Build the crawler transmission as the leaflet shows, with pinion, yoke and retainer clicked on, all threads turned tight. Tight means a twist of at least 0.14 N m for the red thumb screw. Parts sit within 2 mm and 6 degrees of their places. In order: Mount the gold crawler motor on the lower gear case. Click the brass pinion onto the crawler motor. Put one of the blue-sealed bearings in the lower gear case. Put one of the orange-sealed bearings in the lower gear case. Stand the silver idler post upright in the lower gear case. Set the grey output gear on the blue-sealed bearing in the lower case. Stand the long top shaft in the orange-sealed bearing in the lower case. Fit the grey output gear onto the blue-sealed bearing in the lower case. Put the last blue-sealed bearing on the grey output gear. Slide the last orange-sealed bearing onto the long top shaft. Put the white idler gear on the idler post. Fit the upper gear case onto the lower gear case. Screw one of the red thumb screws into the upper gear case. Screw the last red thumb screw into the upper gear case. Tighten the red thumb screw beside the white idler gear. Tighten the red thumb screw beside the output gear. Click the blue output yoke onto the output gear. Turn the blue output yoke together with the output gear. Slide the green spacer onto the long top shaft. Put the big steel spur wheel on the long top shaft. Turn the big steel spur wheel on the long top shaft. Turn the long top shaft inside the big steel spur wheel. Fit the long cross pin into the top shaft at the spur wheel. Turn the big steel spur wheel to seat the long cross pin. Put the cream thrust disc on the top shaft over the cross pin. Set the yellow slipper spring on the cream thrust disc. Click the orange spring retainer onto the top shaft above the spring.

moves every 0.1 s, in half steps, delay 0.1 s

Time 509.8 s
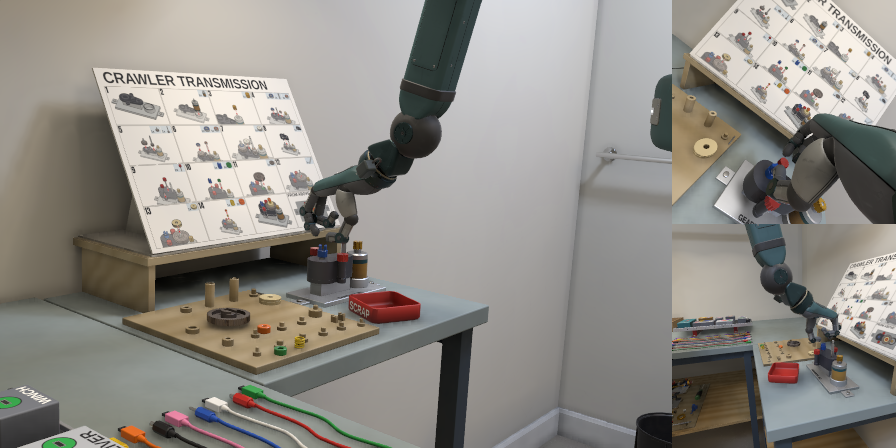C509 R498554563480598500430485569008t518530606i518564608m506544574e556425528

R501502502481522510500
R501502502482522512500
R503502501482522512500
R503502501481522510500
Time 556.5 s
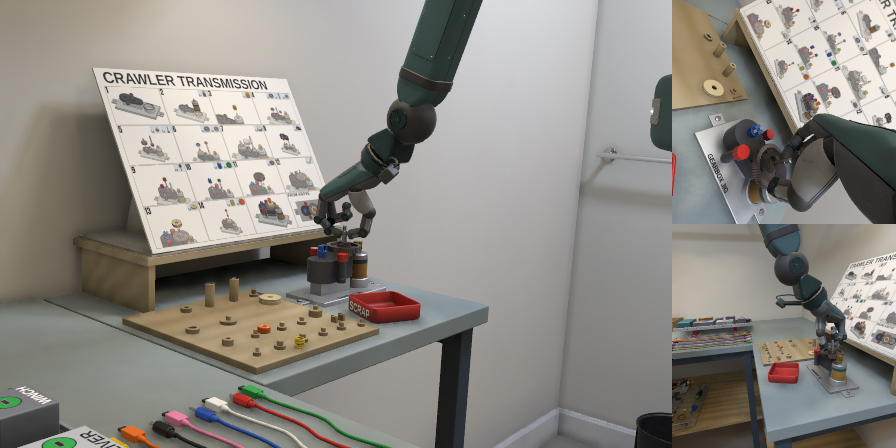C509 R507555573509597521408500538006t518530607i518557607m507545563e560423531

Rt500503499m500498507
R500500500498502501500i500502500m500499507
R500500500496508505500m500500506
R500500500490516507500m500500502
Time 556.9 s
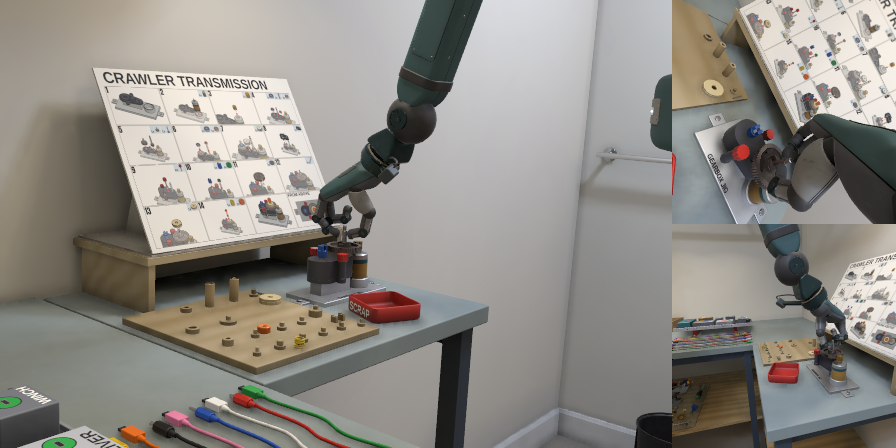C509 R507555573508598520408500539004t518533606i518561608m507543571e560423531

R501500502488522511500m500500502
R501500502484526513500m500500502
R503500501483528514500
R503500501483530514500
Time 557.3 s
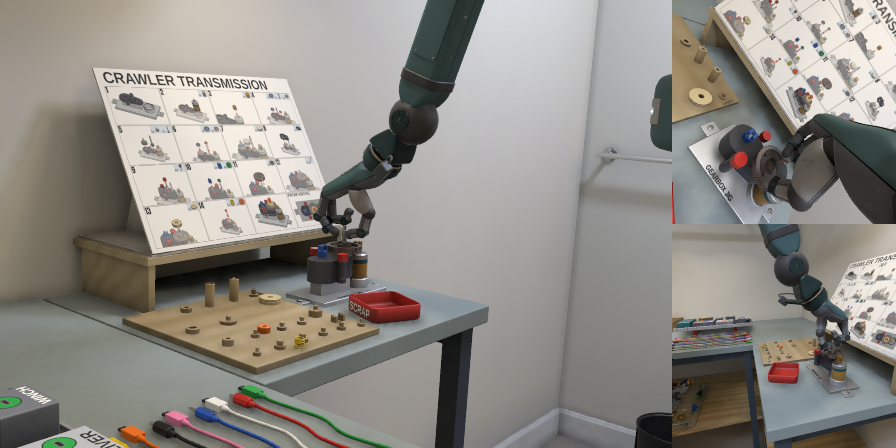C509 R507555573503599510416497554004t518533606i518561608m507543574e560423532

R501500502483530514500
R501500502481530515500
R503500501483530514500
R503500501483530516500
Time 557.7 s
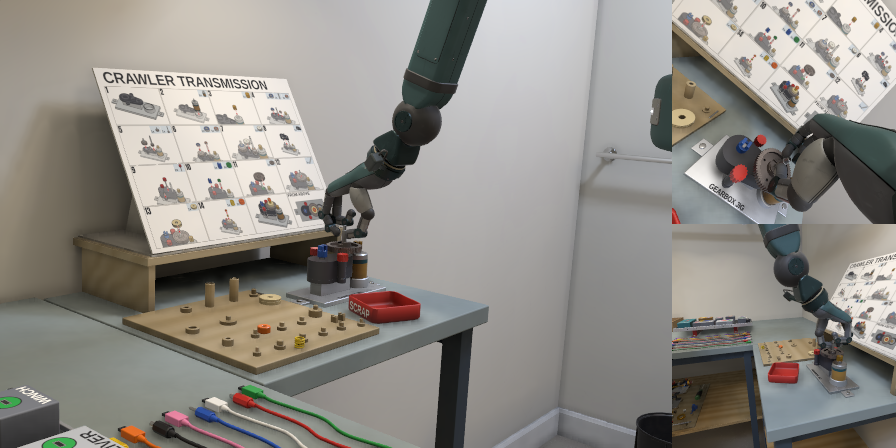C509 R507555573493600497430497571004t518533606i518561608m507543574e561423533

R503500501485526515500
R503500501488522511500
R501500502490516507500
R500500500494512506500
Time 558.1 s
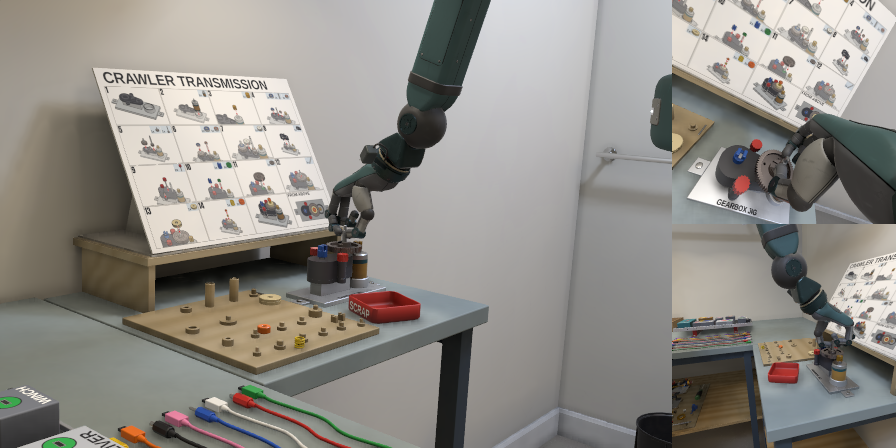C509 R507555573483598489444499583004t518533606i518561608m507543574e561424534

R500500500
hold
hold
Rt500505500i500495500
